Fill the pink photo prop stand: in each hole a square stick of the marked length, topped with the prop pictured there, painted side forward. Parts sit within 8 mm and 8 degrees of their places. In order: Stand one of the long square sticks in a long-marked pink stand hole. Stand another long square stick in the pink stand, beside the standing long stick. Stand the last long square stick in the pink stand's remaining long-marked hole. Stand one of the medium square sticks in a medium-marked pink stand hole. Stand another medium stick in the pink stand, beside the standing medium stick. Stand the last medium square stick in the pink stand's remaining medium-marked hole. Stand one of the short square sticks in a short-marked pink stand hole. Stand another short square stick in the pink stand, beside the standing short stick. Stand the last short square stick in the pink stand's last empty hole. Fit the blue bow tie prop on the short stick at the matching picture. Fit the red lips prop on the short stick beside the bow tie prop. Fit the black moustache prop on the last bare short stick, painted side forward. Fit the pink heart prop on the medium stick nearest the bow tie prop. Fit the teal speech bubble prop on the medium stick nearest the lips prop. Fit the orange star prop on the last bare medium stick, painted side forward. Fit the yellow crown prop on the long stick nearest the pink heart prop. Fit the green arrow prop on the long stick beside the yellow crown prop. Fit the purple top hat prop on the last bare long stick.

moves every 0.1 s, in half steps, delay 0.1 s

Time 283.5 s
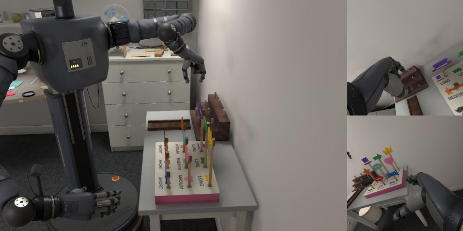C528 R442648408530546584595492471096t515488623i521606624m504606625r487607622l472604602e347605421 L520599521503600504400503493024t515481625i515426626m507456574r490460566l478460559e515554595

done
